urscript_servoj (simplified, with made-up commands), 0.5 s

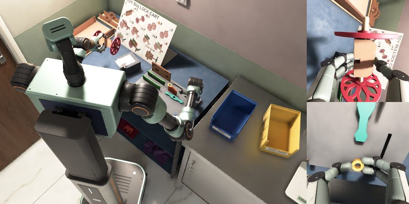R joints 4 30 84 30 -89 11, 436 -427 16, 0 0 -100, 97 -23 0, 19, tips 0 -21 129, 12 15 130, -12 16 130. L joints 15 -6 103 7 -69 165, 648 164 222, 74 -19 -65, 63 -17 76, 42, tips 0 44 146, 12 -15 146, -12 -15 146. Torso joints 829. Base. Camera -459 -390 1367, 54 12 -83, 21 -98 0
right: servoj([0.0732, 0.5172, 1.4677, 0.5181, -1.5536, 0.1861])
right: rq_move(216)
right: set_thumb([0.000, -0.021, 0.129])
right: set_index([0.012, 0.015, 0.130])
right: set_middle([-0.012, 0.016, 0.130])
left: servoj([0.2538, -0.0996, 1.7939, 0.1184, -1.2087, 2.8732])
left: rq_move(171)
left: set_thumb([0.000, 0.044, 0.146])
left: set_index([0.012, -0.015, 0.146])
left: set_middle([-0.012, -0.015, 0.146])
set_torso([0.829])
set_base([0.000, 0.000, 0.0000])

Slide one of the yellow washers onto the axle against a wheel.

right: servoj([0.0673, 0.5356, 1.5059, 0.5359, -1.5829, 0.2045])
right: rq_move(247)
right: set_thumb([0.000, -0.017, 0.128])
right: set_index([0.012, 0.014, 0.130])
right: set_middle([-0.012, 0.013, 0.129])
left: servoj([0.2525, -0.0996, 1.7966, 0.1187, -1.2095, 2.8732])
left: rq_move(201)
left: set_thumb([0.000, 0.021, 0.142])
left: set_index([0.012, 0.002, 0.139])
left: set_middle([-0.012, 0.002, 0.139])
set_base([0.000, 0.000, 0.0001])
